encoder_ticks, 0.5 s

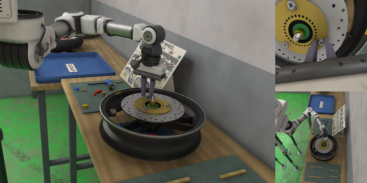R joints -61 94 85 120 85 92 83, 661 7 140, 0 0 -100, -61 79 0, 21. Torso joints 648. Base. Camera 249 -801 541, 38 83 -40, 92 -38 8
1354,3118,3021,3411,3010,3095,2995,21,648,0,0,2048

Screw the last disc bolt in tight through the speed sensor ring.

1351,3149,3033,3409,2987,3068,2313,21,644,0,0,2048
